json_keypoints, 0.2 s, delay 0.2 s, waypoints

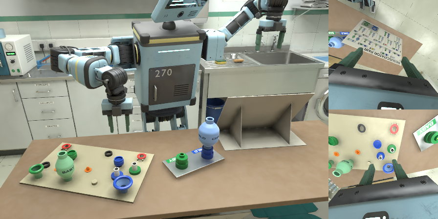R 448 -345 216, 0 0 -100, 23 97 0, 50. L 339 391 462, 0 0 -100, 0 100 0, 110. Base. Camera 1298 -424 700, -86 27 -43, 30 95 -1
{"right": {"points": [447.9, -344.7, 335.6, 440.4, -379.2, 215.6, 456.5, -310.8, 215.6]}, "left": {"points": [339.5, 390.7, 582.4, 339.3, 455.8, 462.5, 339.3, 325.8, 462.4]}, "base": [0.0, 0.0, 0.000]}

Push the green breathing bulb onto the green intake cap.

{"right": {"points": [439.6, -459.2, 320.7, 431.7, -494.1, 200.8, 448.4, -425.8, 200.5]}, "left": {"points": [339.2, 391.0, 582.2, 339.2, 456.0, 462.2, 339.2, 326.0, 462.3]}, "base": [-0.4, -0.2, 0.000]}
